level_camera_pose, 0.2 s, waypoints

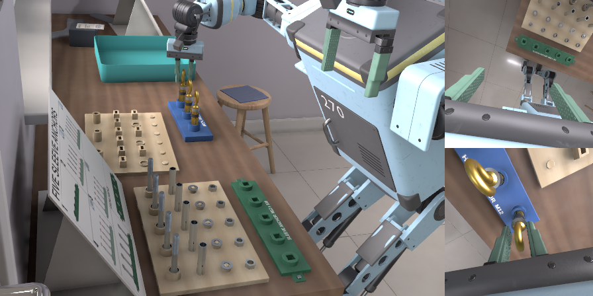R -72 573 1520, -1 100 0, -100 -1 -2, 26. L 235 270 795, 0 100 0, -41 0 91, 110. Base. Camera 689, 4 47 88, 100 -9 0
R482643630499600500400499498026 L559568449500600500459500591110 B500500500

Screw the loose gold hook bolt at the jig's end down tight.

R482643630499600500413499451054
